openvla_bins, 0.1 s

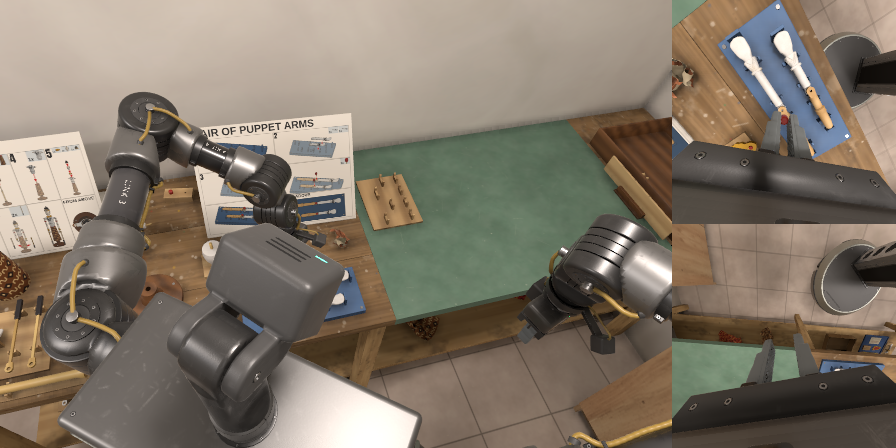R 345 187 802, -5 60 80, -84 41 -36, 28. L -97 112 1090, 13 68 72, -51 67 -54, 11. Base. Camera 1047, 5 -60 -80

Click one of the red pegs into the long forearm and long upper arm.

128 128 128 128 128 128 64 128 134 136 128 128 128 0 128 128 128
